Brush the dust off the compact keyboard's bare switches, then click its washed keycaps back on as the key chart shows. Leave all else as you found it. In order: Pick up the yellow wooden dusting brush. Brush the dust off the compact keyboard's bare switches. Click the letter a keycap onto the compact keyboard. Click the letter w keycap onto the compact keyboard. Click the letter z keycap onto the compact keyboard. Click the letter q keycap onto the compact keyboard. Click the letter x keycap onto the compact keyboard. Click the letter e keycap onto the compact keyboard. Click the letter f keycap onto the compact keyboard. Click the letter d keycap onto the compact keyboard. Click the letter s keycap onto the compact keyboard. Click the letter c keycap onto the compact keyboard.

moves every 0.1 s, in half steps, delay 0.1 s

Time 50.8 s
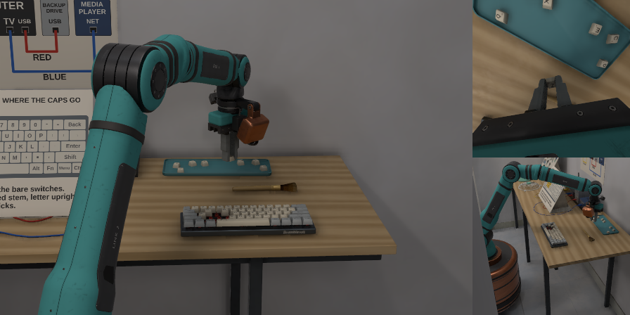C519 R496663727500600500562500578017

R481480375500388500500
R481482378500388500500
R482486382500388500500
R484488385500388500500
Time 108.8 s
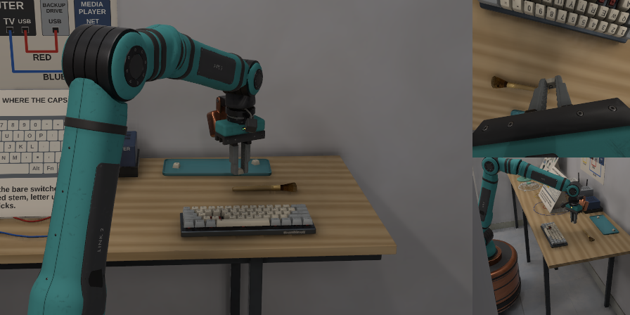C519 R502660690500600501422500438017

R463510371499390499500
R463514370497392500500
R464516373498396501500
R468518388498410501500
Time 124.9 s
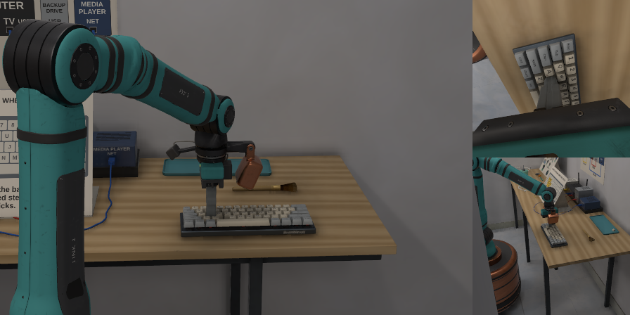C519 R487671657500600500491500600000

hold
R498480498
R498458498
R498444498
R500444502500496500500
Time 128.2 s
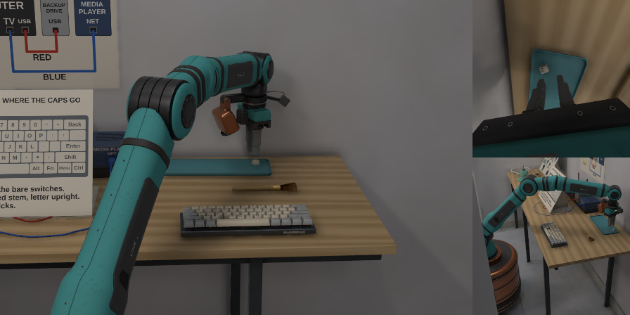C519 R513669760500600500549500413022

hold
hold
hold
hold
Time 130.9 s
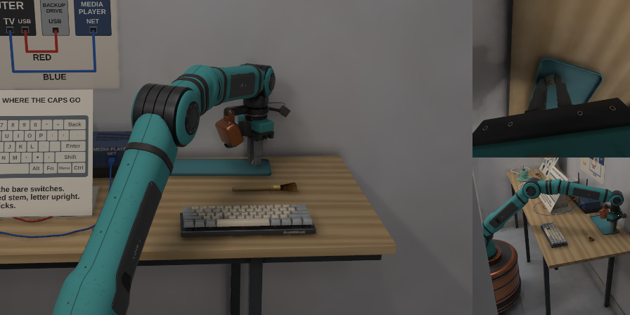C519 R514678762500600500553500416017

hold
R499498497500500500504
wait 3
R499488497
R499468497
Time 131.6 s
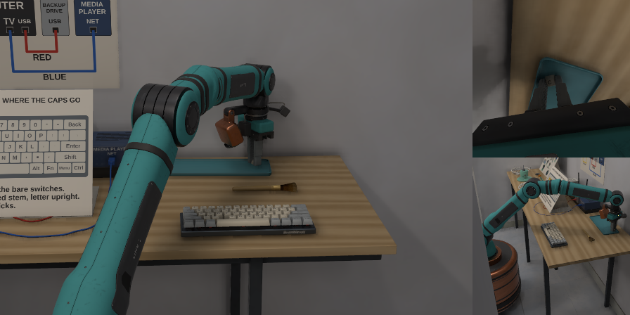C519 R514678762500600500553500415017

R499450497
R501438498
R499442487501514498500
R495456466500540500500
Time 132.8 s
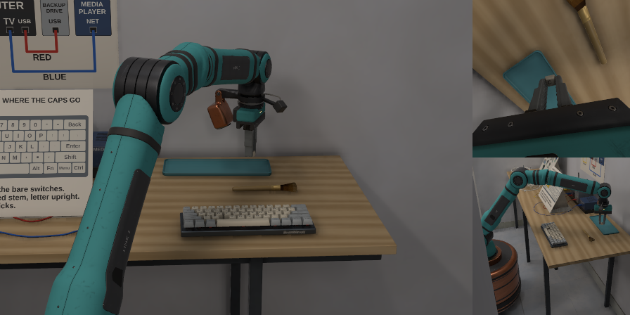C519 R510664738500600500456500410017

R485482410500616500500
R485484413500616500500
R485486415500616500500
R486486416500616500500
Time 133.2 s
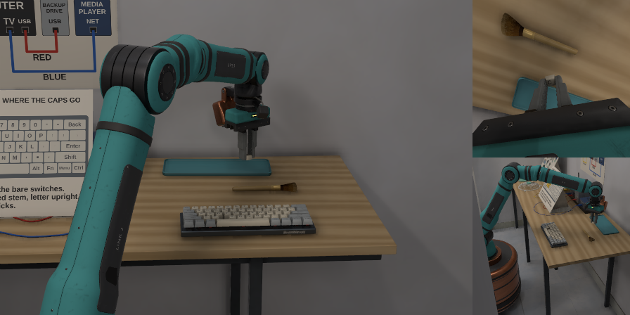C519 R508662725500600500412500452017

R486488417500616500500
R486488421500614500500
R487490422500614498500
R487492423500614498500
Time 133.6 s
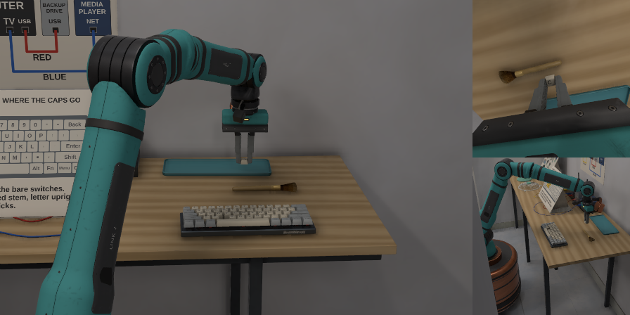C519 R506660713500600500401500511017

R486494423500616500500
R487494425500616500500
R487494425500616500500
R487496423500616500500
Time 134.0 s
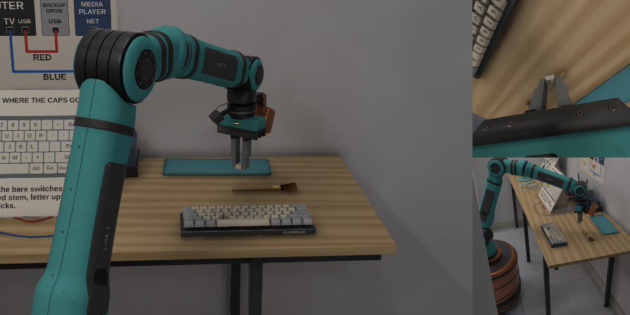C519 R504660702500600500425500566017

R487496421500616500500
R486498420500616500500
R486498419500616500500
R484502418498616499500
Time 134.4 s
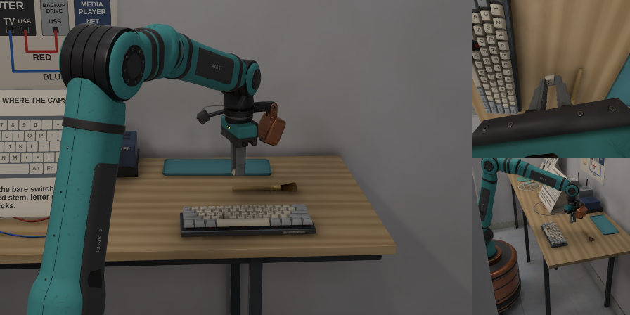C519 R502660691500600501476499597017

R484502414498616500500
R484504412498616500500
R484504409500616500500
R486506407500616500500
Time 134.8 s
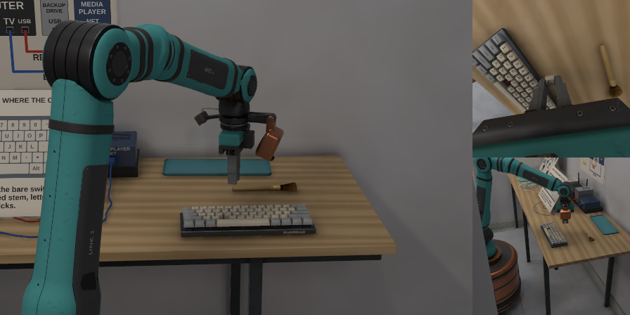C519 R499661678500600500536500593017

R484508405500616500500
R484510405500614500500
R483510406498612501500
R483512409499608501500
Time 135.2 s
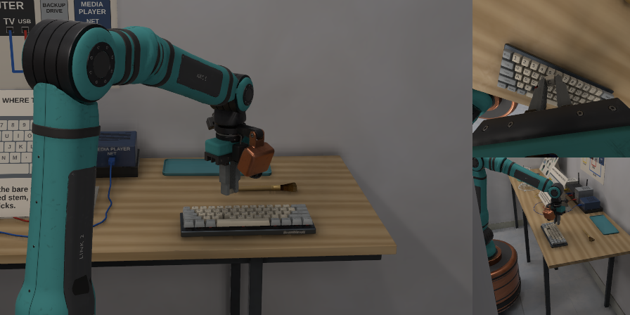C519 R497662664500600500583500556017

R486512421499596502500
R488514437500576500500
R491512457500552500500
R495508474
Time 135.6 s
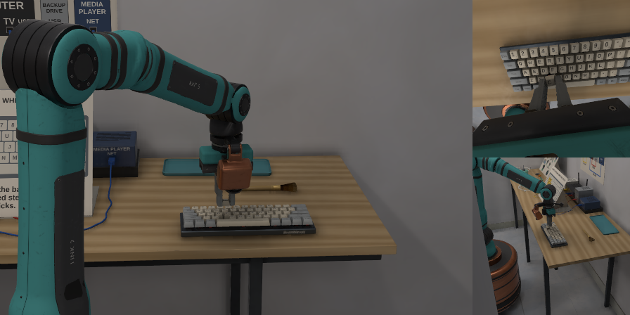C519 R495665653500600500599500514017

hold
hold
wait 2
R498510498
R498522498
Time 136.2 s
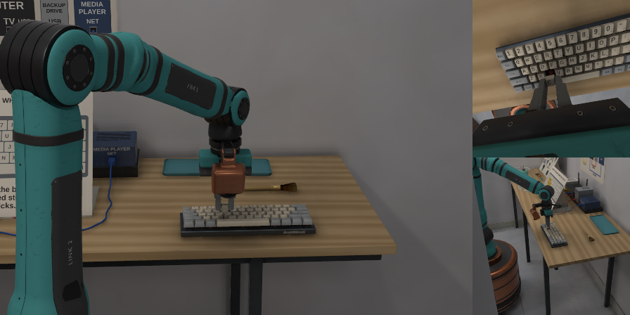C519 R495665652500600500600500509017

R498530498
R498528498
R498520498
R498514498
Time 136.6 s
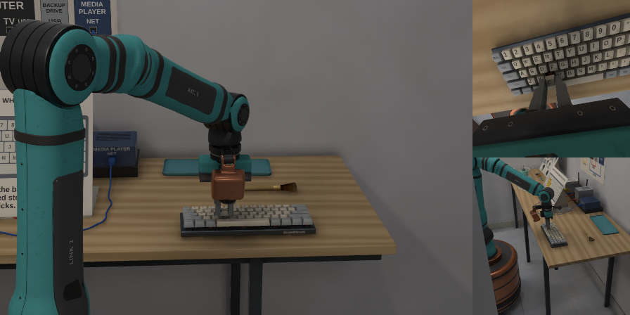C519 R495670652500600500600500509017

hold
R500502498500500500515
R500500498500500500504
hold
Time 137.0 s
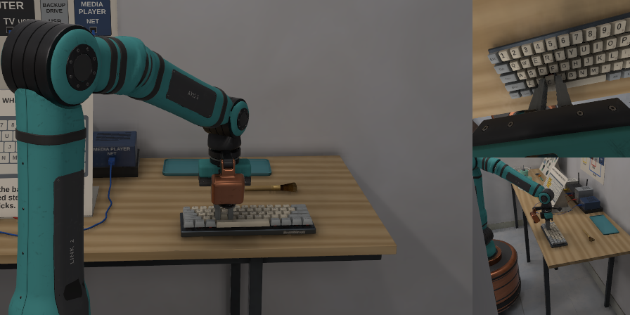C519 R495671652500600500600500509026

hold
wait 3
R498490498
R498482498
R498482502
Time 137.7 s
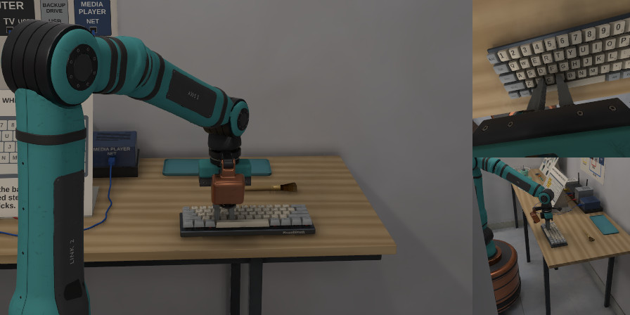C519 R495671652500600500600500509021

R499488506
hold
R500498504
hold
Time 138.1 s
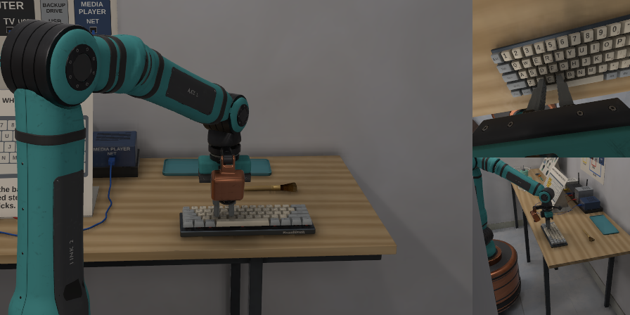C519 R495669652500600500600500509021

R498498500500500500479
hold
hold
R500496498
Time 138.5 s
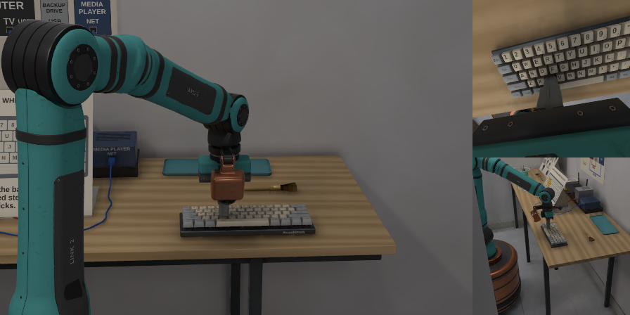C519 R494669653500600500600500509000

R500498498
R500504498
R500510498
R500514498
R500512498
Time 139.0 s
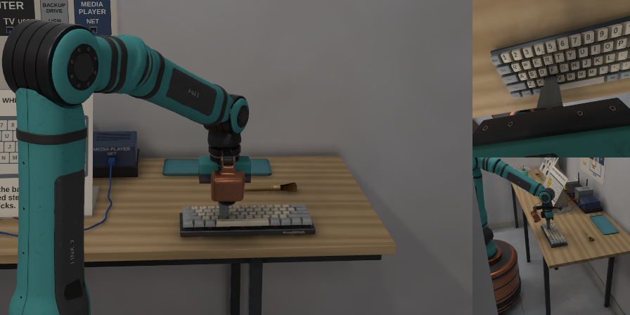C519 R494670653500600500600500509000

R498510498
R498508498
R498508498
hold
hold
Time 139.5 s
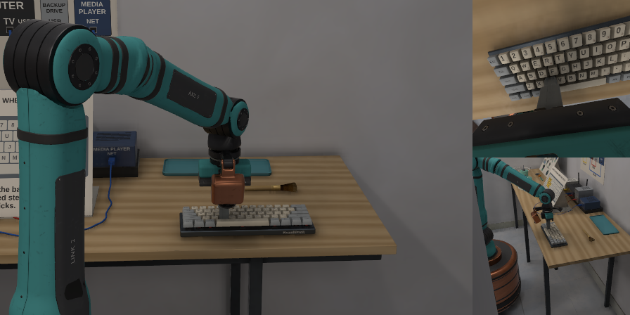C519 R495671653500600500600500509000

R498480498
R498458498
R498444498
R496440496500500500516
R480438482
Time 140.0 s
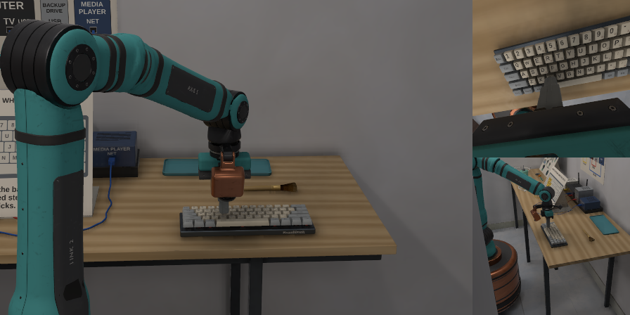C519 R494665652500600500600500509004

R459430466500500500534
R434422450
R423422441500500500503
R428436446
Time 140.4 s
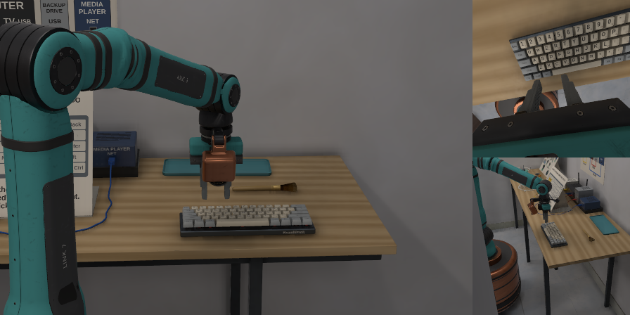C519 R487655647500600500600500509040

R442454455
R462474471
hold
hold
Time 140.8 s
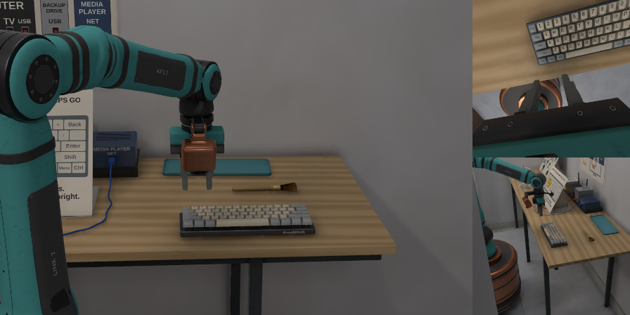C519 R479649641500600500600500509040

hold
hold
hold
hold
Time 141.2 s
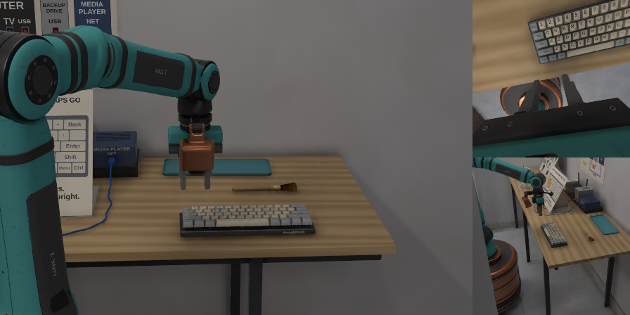C519 R479649641500600499600500509040

hold
hold
hold
hold
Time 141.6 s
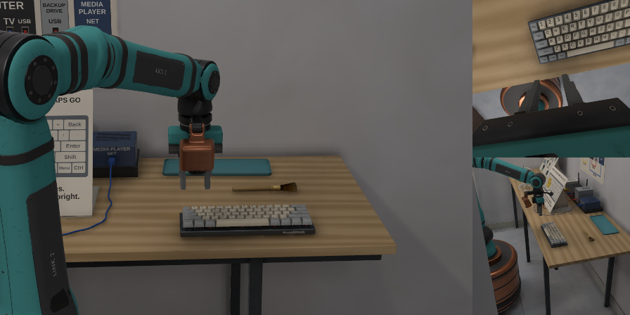C519 R479649641500600499600500509040

done
